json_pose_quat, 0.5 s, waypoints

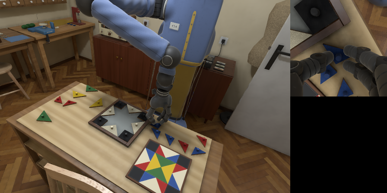R 673 59 51, 0 0 -100, -72 69 0, 16, tips 0 -20 177, 15 18 178, -15 19 178. Base. Camera 1279 177 663, -76 -25 -60, -38 92 9
{"arm": {"position": [0.673, 0.059, 0.051], "rotation": [0.001, 0.393, -0.919, -0.002], "gripper": 0.016, "thumb": [0.000, -0.020, 0.177], "index": [0.015, 0.018, 0.178], "middle": [-0.015, 0.019, 0.178]}, "base": [0.000, 0.000, 0.000]}

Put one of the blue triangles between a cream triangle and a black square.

{"arm": {"position": [0.673, 0.059, 0.039], "rotation": [0.000, 0.393, -0.919, -0.002], "gripper": 0.000, "thumb": [0.000, -0.010, 0.177], "index": [0.015, 0.010, 0.178], "middle": [-0.015, 0.011, 0.178]}, "base": [0.000, 0.000, -0.001]}
